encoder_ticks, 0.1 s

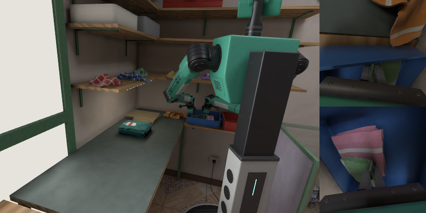R joints 31 1 -36 68 3 -72 -36, 699 -49 860, 43 -1 -90, -85 32 -41, 10. L joints 48 13 -66 54 52 -50 -76, 733 56 838, 33 -29 -90, 86 -31 41, 9. Torso joints 825. Base. Camera -817 511 1387, 96 -9 -28, -8 -100 5
2399,2056,1638,2819,2086,1232,1635,10,2598,2195,1300,2667,2641,1477,1187,9,825,0,0,2048

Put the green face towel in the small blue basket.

2395,2054,1644,2816,2107,1217,1627,6,2598,2194,1296,2661,2647,1453,1185,7,825,0,0,2048
